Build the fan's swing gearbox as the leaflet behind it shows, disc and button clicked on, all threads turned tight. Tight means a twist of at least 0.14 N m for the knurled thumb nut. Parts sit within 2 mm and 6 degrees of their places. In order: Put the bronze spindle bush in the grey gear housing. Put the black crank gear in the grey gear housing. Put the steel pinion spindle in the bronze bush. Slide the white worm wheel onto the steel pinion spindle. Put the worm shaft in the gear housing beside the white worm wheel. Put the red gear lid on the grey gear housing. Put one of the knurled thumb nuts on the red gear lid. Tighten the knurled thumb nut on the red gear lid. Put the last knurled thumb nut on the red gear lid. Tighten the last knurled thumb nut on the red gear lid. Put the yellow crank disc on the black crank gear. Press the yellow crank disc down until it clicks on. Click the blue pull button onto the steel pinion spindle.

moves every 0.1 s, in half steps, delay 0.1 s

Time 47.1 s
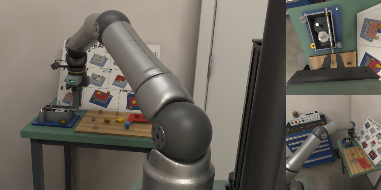C519 R445616555500600500524500597032e481528477

R551500500500536500530
R551500500500536500500
R549500499500536500500
R549500499500536500500
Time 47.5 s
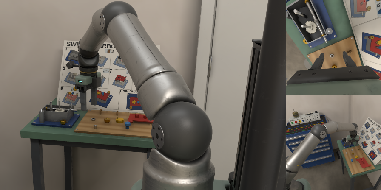C519 R456616555500600500550500586062e485523476

R551500500500536500500
R551500500500536500500
R551500500500536500500
R549500499500536500500
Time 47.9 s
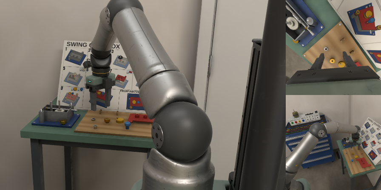C519 R467616555500600500572500569062e488519475

R552500498500536500500
R551500500500536500500
R549500499500534500500
R549500499500534500500
